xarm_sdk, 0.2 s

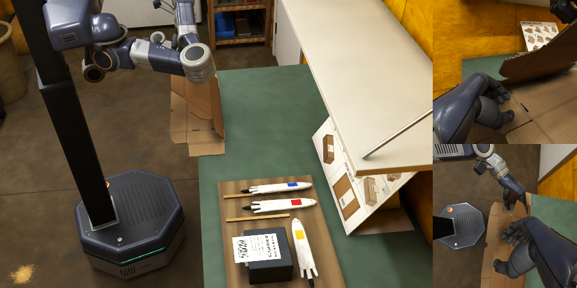R 303 -113 1040, -48 -30 -82, 55 63 -55, 42, tips 15 18 124, 22 75 126, 4 75 125, -13 76 122, -28 78 109. L 401 -6 863, -3 -70 -72, -85 39 -35, 20, tips 15 -29 125, 21 -64 125, 4 -65 125, -13 -66 121, -28 -68 109. Base. Camera -29 -1470 1870, 24 70 -67, 93 -37 -5
right.set_servo_cartesian([303.5, -113.4, 1039.6, -146.1, -8.0, 133.7])
right.set_gripper_position(368)
right.move_thumb(15.3, 18.4, 124.0)
right.move_index(21.7, 75.0, 125.9)
right.move_middle(4.3, 74.8, 125.3)
right.move_ring(-12.8, 75.5, 122.0)
right.move_little(-27.9, 77.8, 109.0)
left.set_servo_cartesian([400.6, -6.1, 863.3, -154.3, -37.2, -130.7])
left.set_gripper_position(181)
left.move_thumb(15.3, -29.0, 124.6)
left.move_index(21.1, -64.4, 125.4)
left.move_middle(3.9, -64.7, 125.3)
left.move_ring(-12.8, -65.9, 121.3)
left.move_little(-27.9, -67.5, 109.1)
base.move(0.0, 0.0, 0.0)

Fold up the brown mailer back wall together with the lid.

right.set_servo_cartesian([307.2, -114.2, 1037.5, -146.0, -8.1, 133.7])
right.set_gripper_position(373)
right.move_thumb(15.4, 18.1, 124.0)
right.move_index(22.0, 75.8, 126.1)
right.move_middle(4.2, 74.8, 124.5)
right.move_ring(-12.8, 75.6, 122.0)
right.move_little(-27.9, 78.0, 109.0)
left.set_servo_cartesian([401.3, -6.5, 849.8, -156.3, -37.9, -129.4])
left.set_gripper_position(217)
left.move_thumb(14.5, -25.0, 125.4)
left.move_index(21.1, -64.0, 125.3)
left.move_ring(-16.8, -75.9, 125.3)
left.move_little(-28.0, -67.4, 109.1)
base.move(0.2, 0.0, 0.0)
